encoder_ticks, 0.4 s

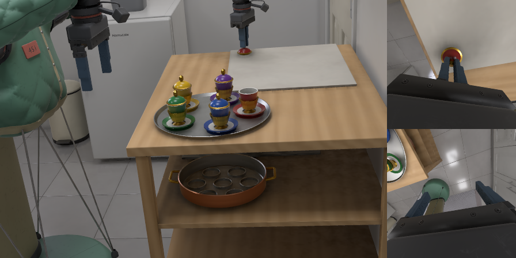R joints 106 82 -82 130 -73 107 -130, 513 -430 243, 0 0 -100, 0 -100 0, 110. L joints 117 69 -124 105 97 -79 13, 716 504 47, 0 0 -100, -34 -94 0, 12. Torso joints 576. Base. Camera 973 -1500 594, -21 89 -40, 98 19 -9
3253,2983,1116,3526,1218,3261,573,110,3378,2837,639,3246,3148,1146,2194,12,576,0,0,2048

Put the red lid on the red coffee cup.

3253,2983,1116,3526,1218,3261,573,110,3387,2832,653,3250,3157,1127,2202,0,576,0,0,2048
